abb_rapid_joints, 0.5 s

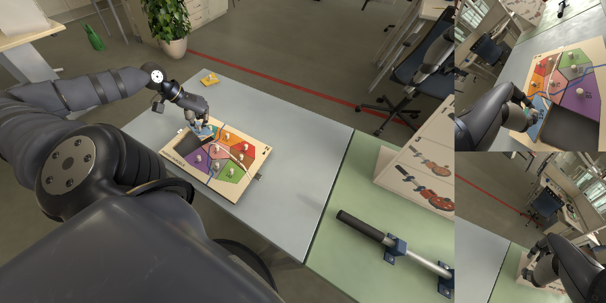R joints 105 12 -81 79 -112 90 -115, 611 13 331, 0 0 -100, 100 0 0, 12, tips 15 28 124, 16 66 126, 6 43 74, -10 40 66, -21 39 60. L joints 107 112 -119 116 103 -52 -44, 349 444 71, 1 0 -100, -76 65 0, 3, tips 15 -33 124, 16 -57 126, 6 -44 66, -10 -41 59, -22 -41 54. Torso joints 556. Base. Head 45 55. Camera 101 51 557, 40 41 -82, 71 -70 0
T_ROB_R: MoveAbsJ [105.0,12.3,-80.8,79.3,-111.8,90.1,-114.7], vmax, fine, tool0;
T_ROB_R: g_MoveTo 11.9;
T_ROB_R: Set_thumb [15.1,27.6,124.1];
T_ROB_R: Set_index [15.6,65.5,125.8];
T_ROB_R: Set_middle [6.3,43.5,74.3];
T_ROB_R: Set_ring [-9.9,40.4,65.8];
T_ROB_R: Set_little [-21.3,39.0,59.6];
T_ROB_L: MoveAbsJ [107.5,112.0,-118.8,116.1,103.4,-51.9,-44.2], vmax, fine, tool0;
T_ROB_L: g_MoveTo 2.6;
T_ROB_L: Set_thumb [14.7,-33.0,124.5];
T_ROB_L: Set_index [15.8,-57.3,126.1];
T_ROB_L: Set_middle [6.5,-43.9,66.3];
T_ROB_L: Set_ring [-10.0,-40.8,59.4];
T_ROB_L: Set_little [-21.6,-41.1,53.6];
Set_torso [556.2];
Set_base [0.0,0.0,0.0];
Set_head [45.2,55.1];

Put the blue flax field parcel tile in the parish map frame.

T_ROB_R: g_MoveTo 12.0;
T_ROB_R: Set_thumb [15.2,27.2,125.0];
T_ROB_R: Set_index [15.5,65.5,125.8];
T_ROB_R: Set_middle [6.3,43.5,74.4];
T_ROB_R: Set_ring [-9.9,40.5,65.8];
T_ROB_R: Set_little [-21.0,39.0,59.7];
T_ROB_L: MoveAbsJ [106.7,110.8,-121.6,114.6,104.6,-50.0,-47.3], vmax, fine, tool0;
T_ROB_L: g_MoveTo 0.0;
T_ROB_L: Set_thumb [15.5,-41.2,122.6];
T_ROB_L: Set_index [16.8,-49.5,123.8];
T_ROB_L: Set_middle [6.4,-43.9,66.0];
T_ROB_L: Set_ring [-10.2,-40.9,59.3];
T_ROB_L: Set_little [-21.2,-41.1,53.4];
